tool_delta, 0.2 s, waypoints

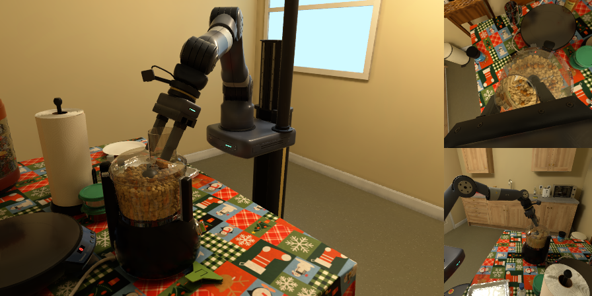R -137 240 641, -39 86 -32, -62 0 78, 61. Camera 535, 0 34 94, 100 0 0

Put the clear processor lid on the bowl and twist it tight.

R493501517494499511490
